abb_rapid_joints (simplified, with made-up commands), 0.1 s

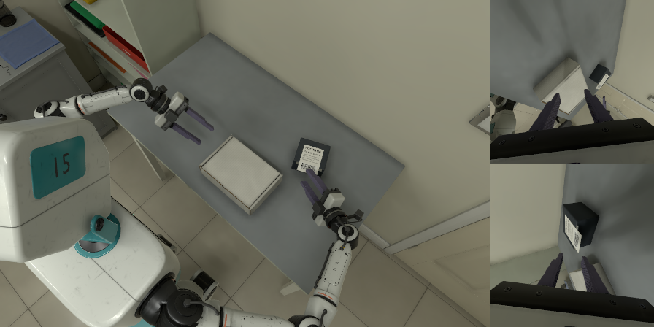R joints 51 58 -59 72 -38 48 -152, 617 -264 917, 50 79 -36, -49 -9 -87, 46. L joints 61 56 -59 104 102 -57 95, 513 122 964, 24 -71 -66, 77 -27 57, 61. Torso joints 345. Base. Camera 146 -348 1932, 34 26 -90, 61 -79 0
T_ROB_R: MoveAbsJ [50.8,58.2,-58.8,71.6,-37.6,48.0,-151.9], v10, fine, tool0;
T_ROB_R: g_MoveTo 45.9;
T_ROB_L: MoveAbsJ [61.4,56.4,-59.3,103.8,102.4,-57.4,95.1], v10, fine, tool0;
T_ROB_L: g_MoveTo 60.5;
Set_torso [344.7];
Set_base [0.0,0.0,0.0];

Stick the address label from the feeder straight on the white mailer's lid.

T_ROB_R: MoveAbsJ [49.4,53.9,-54.8,60.7,-36.0,53.3,-164.0], v500, fine, tool0;
T_ROB_L: MoveAbsJ [61.4,56.4,-59.3,103.7,102.5,-57.4,95.0], v10, fine, tool0;
Set_base [0.1,0.0,0.0];
